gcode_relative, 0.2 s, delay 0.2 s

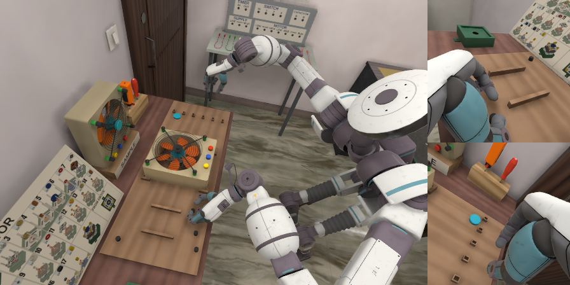R 620 -490 1017, -1 -1 -100, 94 -35 0, 13, tips 22 34 153, 23 82 154, 9 54 93. L 780 54 863, 60 -38 -71, -54 -84 -1, 14, tips 24 -34 133, 26 -82 136, 9 -54 93. Base. Camera 860 443 1697, -20 -64 -74, -98 17 11

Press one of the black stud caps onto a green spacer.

T1 G91 G1 X0.0 Y0.0 Z0.0 A0.0 B0.0 C0.0 S13.5
T2 G91 G1 X-0.5 Y0.7 Z3.8 A3.2 B3.3 C-6.6 S14.2
